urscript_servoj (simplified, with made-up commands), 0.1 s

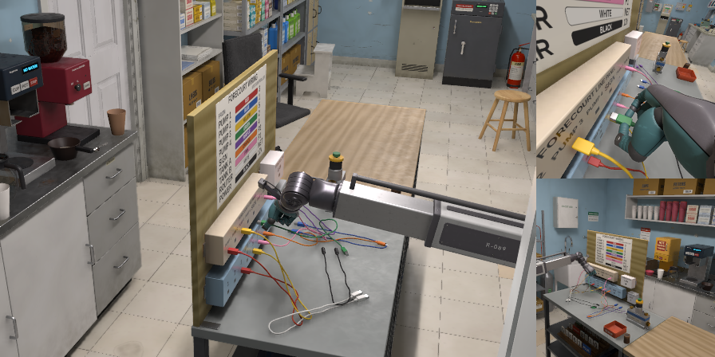R joints -2 98 211 -35 -75 105, 844 -78 186, 48 6 -87, -1 -100 -8, 0, tips 18 35 105, 19 58 104, 7 32 70, -8 29 64, -17 31 56. Torso joints 628. Base. Camera 427 1467 1028, 24 -89 -40, -96 -27 2
servoj([-0.0286, 1.7068, 0.211, -0.6190, -1.3054, 1.8386])
rq_move(255)
set_thumb([0.018, 0.035, 0.105])
set_index([0.019, 0.058, 0.104])
set_middle([0.007, 0.032, 0.070])
set_ring([-0.008, 0.029, 0.064])
set_little([-0.017, 0.031, 0.056])
set_torso([0.628])
set_base([0.000, 0.000, 0.0000])

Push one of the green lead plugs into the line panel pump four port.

servoj([-0.0288, 1.7012, 0.227, -0.6170, -1.3124, 1.8500])
set_thumb([0.019, 0.044, 0.100])
set_index([0.020, 0.050, 0.099])
set_middle([0.007, 0.032, 0.069])
set_ring([-0.008, 0.029, 0.062])
set_little([-0.017, 0.031, 0.057])
set_base([0.000, 0.000, 0.0001])
